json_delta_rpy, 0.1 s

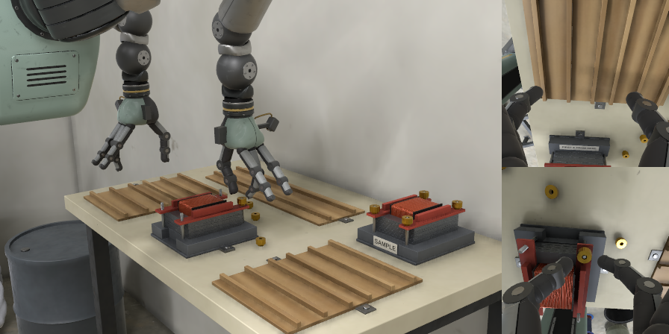R 425 -55 93, 0 0 -100, 18 -98 0, 28, tips 0 -24 145, 23 103 129, 0 22 146, -23 102 129. L 354 254 101, 0 0 -100, 100 1 0, 97, tips 0 58 145, 23 -101 131, 0 -57 147, -23 -101 130. Base. Camera -221 -1081 470, 53 81 -27, 83 -55 -3

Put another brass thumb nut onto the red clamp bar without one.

{"right": {"position": {"x": 0.5, "y": -0.3, "z": -0.8}, "rotation": {"roll": 0.0, "pitch": -0.1, "yaw": 10.8}}}
